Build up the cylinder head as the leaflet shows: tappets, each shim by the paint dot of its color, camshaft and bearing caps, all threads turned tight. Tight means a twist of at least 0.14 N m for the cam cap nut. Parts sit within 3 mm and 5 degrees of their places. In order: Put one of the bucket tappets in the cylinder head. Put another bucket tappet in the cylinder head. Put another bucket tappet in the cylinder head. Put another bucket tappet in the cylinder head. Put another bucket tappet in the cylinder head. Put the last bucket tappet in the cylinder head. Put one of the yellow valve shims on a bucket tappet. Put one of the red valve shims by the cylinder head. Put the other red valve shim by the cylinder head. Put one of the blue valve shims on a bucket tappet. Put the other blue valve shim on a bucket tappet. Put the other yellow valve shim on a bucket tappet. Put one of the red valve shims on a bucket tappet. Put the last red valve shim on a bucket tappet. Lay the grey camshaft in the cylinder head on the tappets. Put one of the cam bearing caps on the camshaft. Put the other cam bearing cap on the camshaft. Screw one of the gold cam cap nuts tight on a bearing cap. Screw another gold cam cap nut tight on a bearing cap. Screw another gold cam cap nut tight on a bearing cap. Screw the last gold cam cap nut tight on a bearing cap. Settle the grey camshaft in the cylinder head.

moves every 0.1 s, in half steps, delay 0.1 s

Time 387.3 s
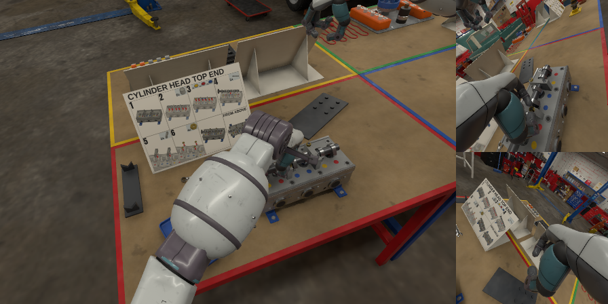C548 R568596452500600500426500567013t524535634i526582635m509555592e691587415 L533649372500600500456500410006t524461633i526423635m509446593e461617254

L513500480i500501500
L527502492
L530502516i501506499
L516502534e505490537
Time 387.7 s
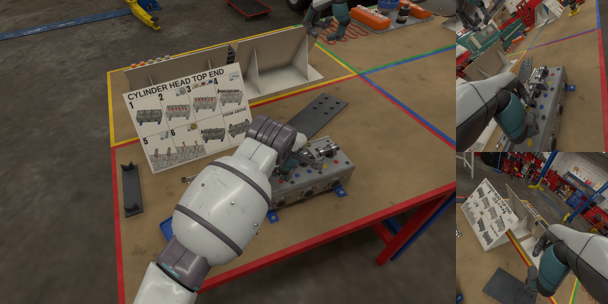C548 R568596452500600500426500567013t524535634i526582635m509555592e691587415 L535649369500600500456500410007t524461633i526421636m509446593e461617252

L494502536500500500500i500501500
L474500527i500499500
L460500519t497498500i500499500
L454502509t494496499
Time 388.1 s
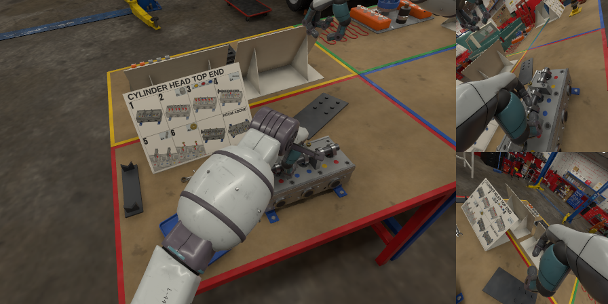C548 R569595452500600500426500567013t524535634i526582635m509555592e691587415 L535649374500600500456500410010t532464634i526423635m509446593e461616257

L458504489t493494498
L480504469t497497499
L507498465t499500500
L529498472
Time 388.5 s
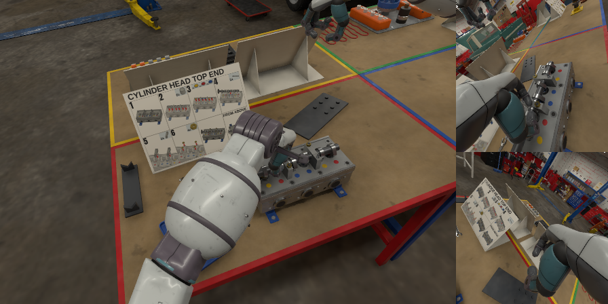C548 R567596453500600500426500567013t524535634i526582635m509555592e691587415 L528649371500600500456500410005t524460633i526423635m509446593e460618251

L539500482
L542504493i501506498e501492514
L533502515i501507498e505486532
L514498533i500502499
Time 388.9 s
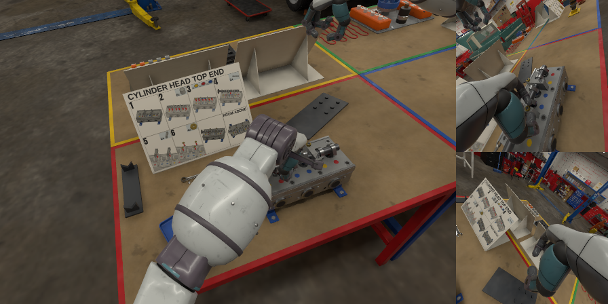C548 R568596453500600500426500567013t524535634i526582635m509555592e691587415 L536649369500600500456500410006t524461633i526422635m509446593e461616254

L493500535
L474504527i500499500
L462500520
L456502510t494495498
